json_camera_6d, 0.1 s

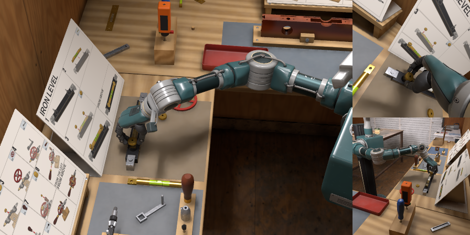R -132 69 1792, 2 68 74, -98 -13 14, 25, tips 16 28 124, 24 69 125, 6 67 126, -9 40 64, -22 39 57. Base. Camera 1426, -1 -68 -74
{"arm": {"position": [-0.132, 0.069, 1.792], "rotation": [-0.186, 0.725, -0.664, -0.982, -0.126, 0.137], "gripper": 0.025, "thumb": [0.016, 0.028, 0.124], "index": [0.024, 0.069, 0.125], "middle": [0.006, 0.067, 0.126], "ring": [-0.009, 0.040, 0.064], "little": [-0.022, 0.039, 0.057]}, "base": [0.000, 0.000, 0.000]}

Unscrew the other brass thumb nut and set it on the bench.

{"arm": {"position": [-0.132, 0.069, 1.791], "rotation": [-0.569, 0.612, -0.548, -0.822, -0.415, 0.390], "gripper": 0.016, "thumb": [0.015, 0.033, 0.124], "index": [0.024, 0.066, 0.125], "middle": [0.006, 0.061, 0.125], "ring": [-0.010, 0.040, 0.066], "little": [-0.021, 0.039, 0.060]}, "base": [0.000, 0.000, 0.000]}
